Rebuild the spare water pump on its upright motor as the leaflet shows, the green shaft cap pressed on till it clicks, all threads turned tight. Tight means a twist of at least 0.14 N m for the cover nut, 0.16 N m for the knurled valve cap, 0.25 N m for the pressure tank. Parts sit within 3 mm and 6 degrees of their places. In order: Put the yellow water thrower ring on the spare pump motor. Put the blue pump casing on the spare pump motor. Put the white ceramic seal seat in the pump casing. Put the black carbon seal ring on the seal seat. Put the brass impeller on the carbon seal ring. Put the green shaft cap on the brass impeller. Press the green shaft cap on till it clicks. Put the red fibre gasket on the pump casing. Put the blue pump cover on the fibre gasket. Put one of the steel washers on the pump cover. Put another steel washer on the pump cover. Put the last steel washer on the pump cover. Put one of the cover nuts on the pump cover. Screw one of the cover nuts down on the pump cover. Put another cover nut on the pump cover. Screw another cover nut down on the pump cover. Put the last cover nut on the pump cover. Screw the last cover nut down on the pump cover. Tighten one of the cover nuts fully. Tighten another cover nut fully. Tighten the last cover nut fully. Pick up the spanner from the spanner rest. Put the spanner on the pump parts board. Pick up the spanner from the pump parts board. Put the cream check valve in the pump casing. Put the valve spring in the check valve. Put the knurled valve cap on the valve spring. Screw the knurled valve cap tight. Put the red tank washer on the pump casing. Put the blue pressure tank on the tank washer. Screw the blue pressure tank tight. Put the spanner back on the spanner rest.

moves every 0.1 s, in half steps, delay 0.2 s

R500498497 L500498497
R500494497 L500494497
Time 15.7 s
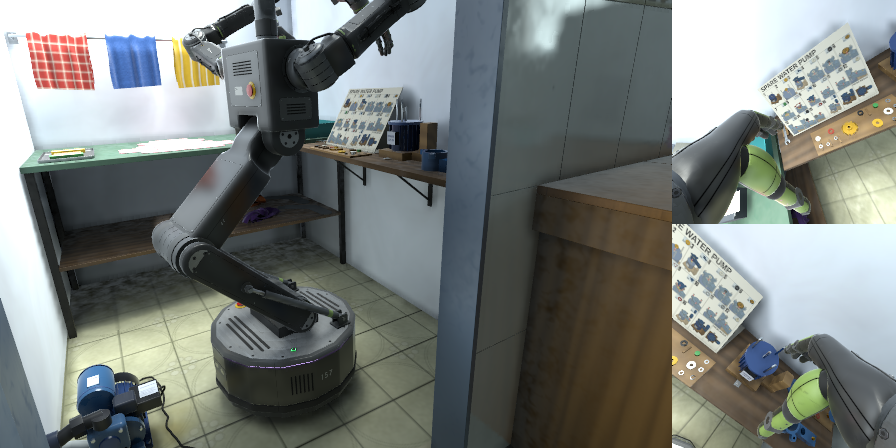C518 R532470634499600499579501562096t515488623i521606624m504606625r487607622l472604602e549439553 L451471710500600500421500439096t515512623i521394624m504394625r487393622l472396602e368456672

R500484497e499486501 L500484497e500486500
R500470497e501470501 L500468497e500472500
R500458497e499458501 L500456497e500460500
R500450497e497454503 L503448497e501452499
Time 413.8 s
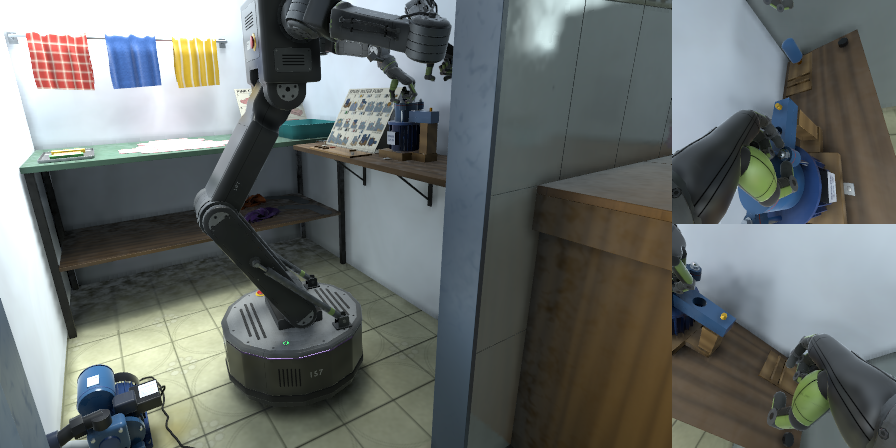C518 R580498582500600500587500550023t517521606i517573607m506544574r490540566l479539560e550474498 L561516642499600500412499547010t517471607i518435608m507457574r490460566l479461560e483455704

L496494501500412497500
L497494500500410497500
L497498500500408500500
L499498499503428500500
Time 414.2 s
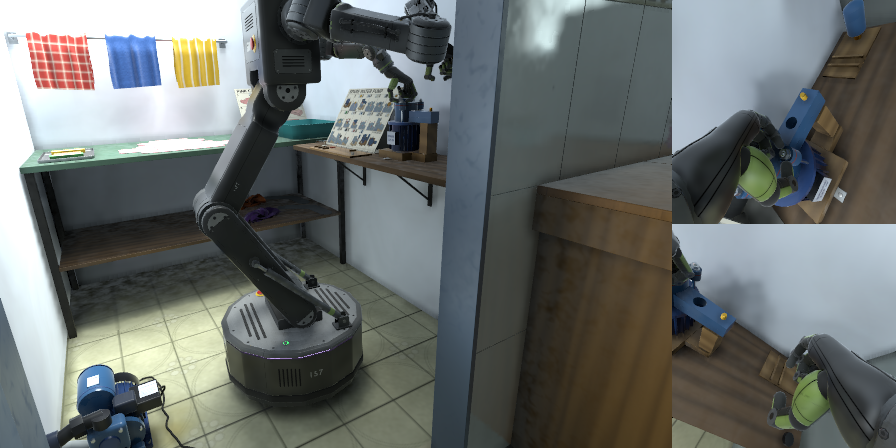C518 R579498582500600500587500550023t517521606i517573607m506544574r490540566l479539560e550475498 L560515643500600500401500487009t518471606i518435608m507457574r490460566l479461560e487460701

L499496499503464500500
hold
L496498501
hold
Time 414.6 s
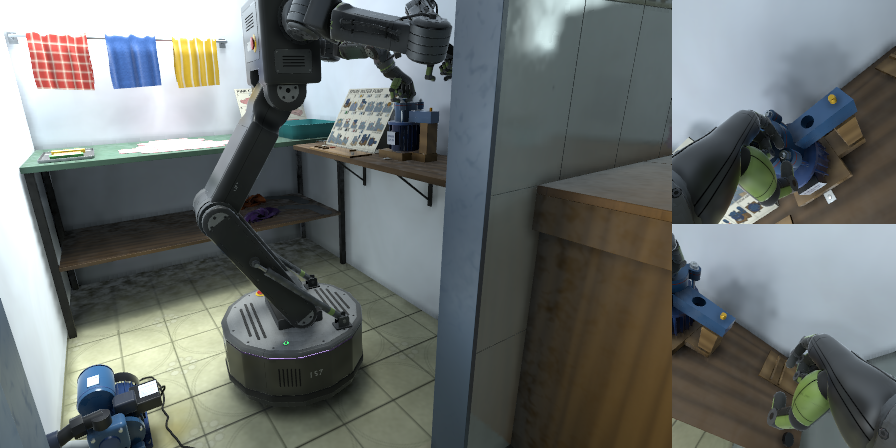C518 R580498582500600500587500550023t517521606i517573607m506544574r490540566l479539560e550475498 L560515642500600500410500456009t518471606i518436608m507457574r490460566l479461560e494461696

hold
L497502500
L497506500t500495500i500505500
L494506500
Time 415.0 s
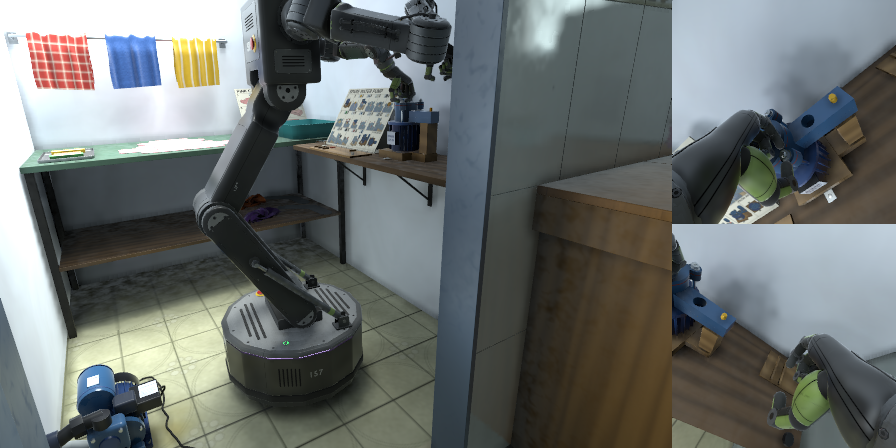C518 R579498582500600500587500550023t517521606i517573607m506544574r490540566l479539560e550475498 L560515643500600500410500456009t518471606i518436607m507457574r490460566l479461560e494461695

Lt500500499i500502501
L496506501t501493496i501505497m499500499r500500499l500500498
Lt501486493i502511494m500500497r500500497
Lt502480490i503516491l501500497
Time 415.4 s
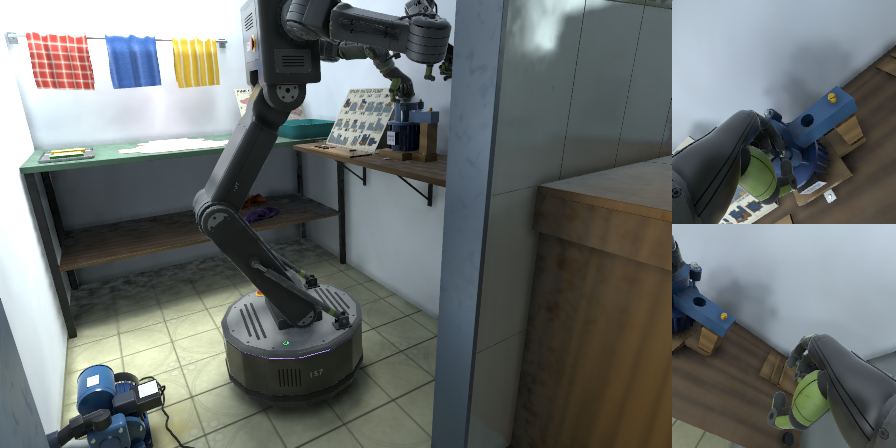C518 R579498582500600500587500550023t517521606i517573607m506544574r490540566l479539560e550475498 L560515643500600500410500456006t518469606i518440607m507457574r490460566l479461560e494462696

L497502500500504500500i503514493m500500497r500500497
L499502499500528500500t502486493i502512494m500500497r500500497l501499497
L499502499499552501500i502513493m500500497
L499502499499564501500t503486492m500500497r499500497l500500498
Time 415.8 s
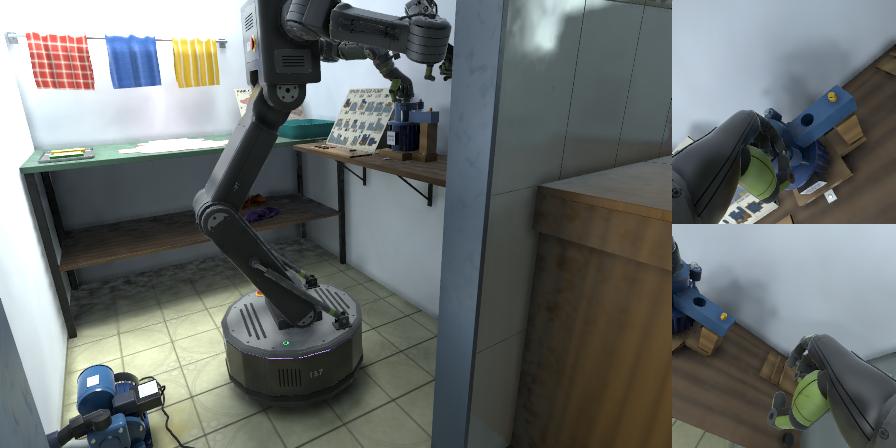C518 R579498582500600500587500550023t517521606i517573607m506544574r490540566l479539560e550475498 L560516643500600501407500463000t517462604i519444605m507457570r491460562l479461557e492462697

L500504497499568501500t502487493i502513493m500500497r499500497l500500498e463486528
L500504497500568500500t501489494i501512494m500500497l500500498
L500502497500564500500t500490495i501511495m500500497r500499497l500499498
L499504499499540501500t500491496i501509496l500499498
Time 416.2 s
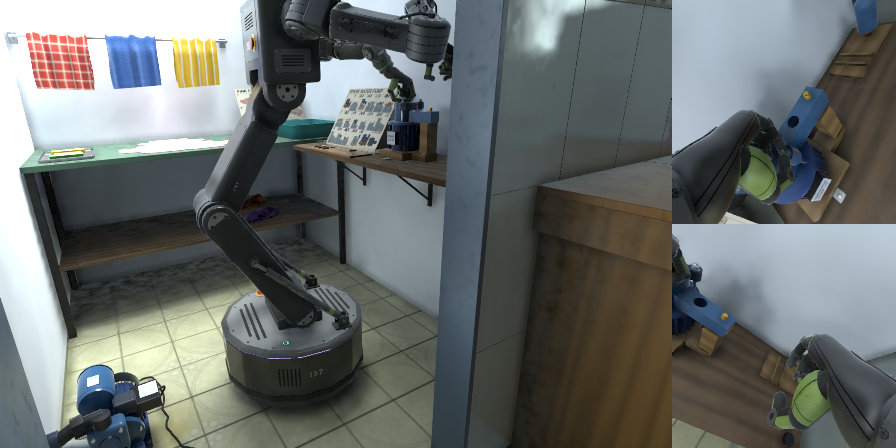C518 R579498583500600500587500550023t517521606i517573607m506544574r490540566l479539560e550474498 L560515643500600500400500510000t519461605i519444606m507456566r490460559l479460554e485459703

Lt500493497i500508496m500499498l500499498
Lt500494498i501506497r500499499
Lt500496499i501505498l500499499
Lt500497499i501503499r499499499
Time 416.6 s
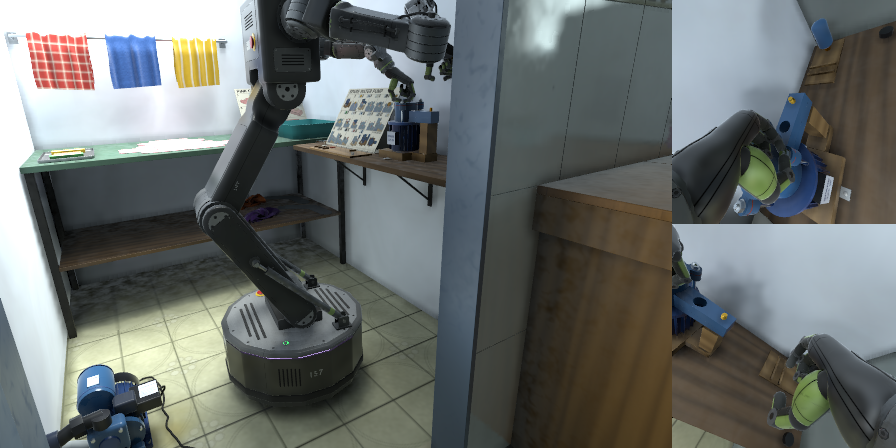C518 R579498582500600500587500550023t517521606i517573607m506544574r490540566l479539560e550474498 L561515643501600500404501527000t518462605i519444607m507456563r490459557l478459551e483459704

Lr499499499
L497504500501502501500
Lr500499500
Lt500498500m500500501r500500501
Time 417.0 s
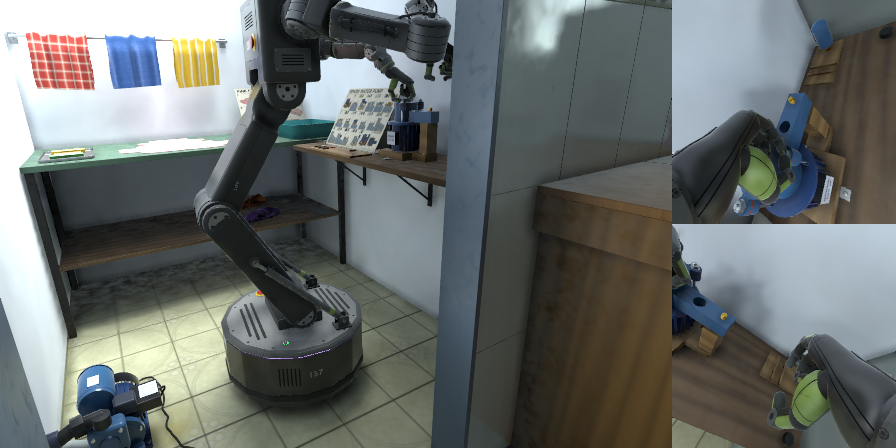C518 R579498582500600500587500550023t517521606i517573607m506544574r490540566l479539560e550474498 L561515643501600500404501528000t518462605i519444607m507455563r490458556l477458551e483459704

Li500502499l501501501
Lm500500502r500501502l501501502
Lt500498500m500500502
Lm500500502r500500502
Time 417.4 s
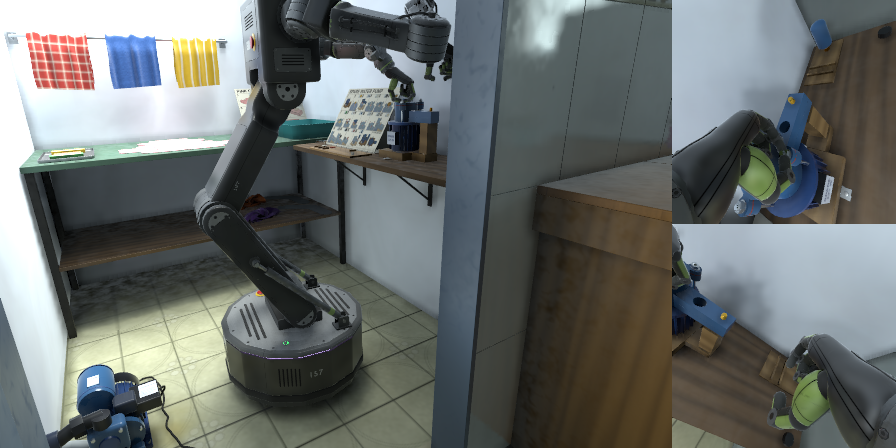C518 R579498582500600500587500550023t517521606i517573607m506544574r490540566l479539560e550474498 L561515643501600500404501528000t518462605i519444607m507456564r490458558l477459552e482459704

Lt499497499i500503499r500500501
Ll501500500
Lm500500499r500499499l501500499
Lt500498499i500502499r500500499l501500500
Lt500502500i500498500m499501503r500501502l501501503
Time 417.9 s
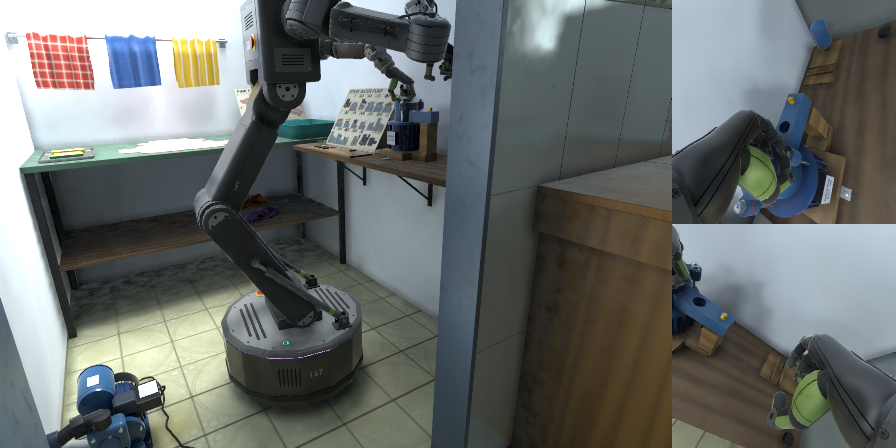C518 R579498582500600500587500550023t517521606i517573607m506544574r490540566l479539560e550474498 L561515643501600500404501528000t518462605i519444607m507455566r490458559l478459553e483459704

Lt500507502i499493501m499501507r500501505l501502506
Lt500508503i499492501m499501508r500501506l501502506
Lt500506502i499493501m500500506r500501505
hold
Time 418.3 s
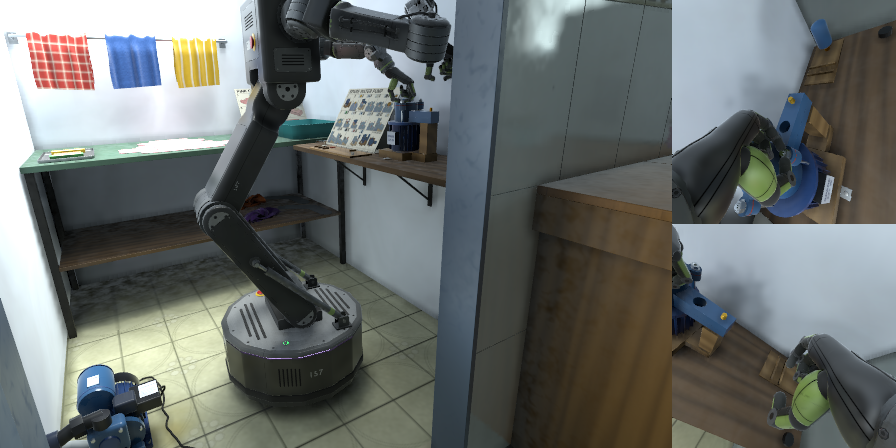C518 R579498582500600500587500550023t517521606i517573607m506544574r490540566l479539560e550474498 L561515643501600500404501528005t518468606i518439607m506457571r490459563l478461558e483459704

Lt500502500
hold
L496500498500492500500
L499492499500478500500
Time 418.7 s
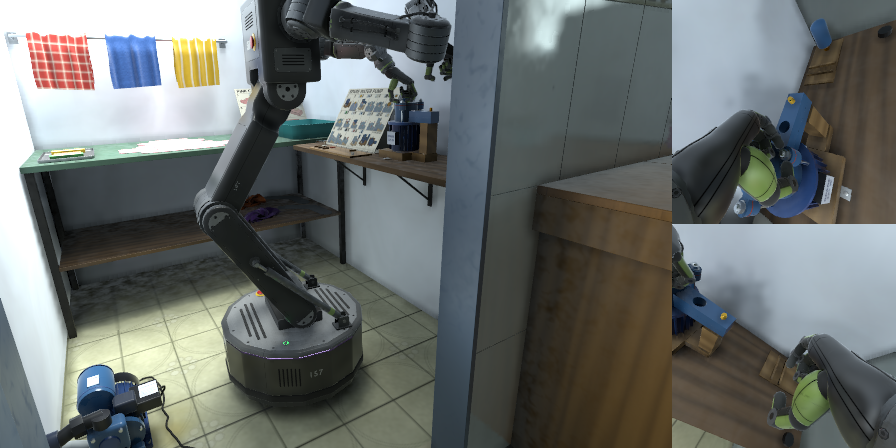C518 R580498582500600500587500550023t517521606i517573607m506544574r490540566l479539560e550474498 L561516643500600500404500527010t518471606i518435608m506456574r490460566l479461559e483459704

L499490499500478500500i500501500
L499492499500488500500
hold
L499498501
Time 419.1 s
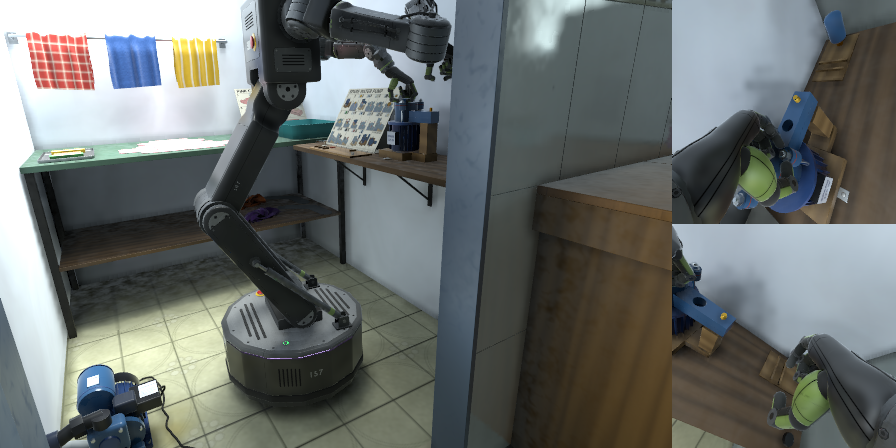C518 R579498582500600500587500550023t517521606i517573607m506544574r490540566l479539560e550474498 L561515642500600500401500516010t518471606i518435608m506456574r490460566l479461559e484459703

hold
hold
L497502500
L497506500t500495500i501505500
L497506500
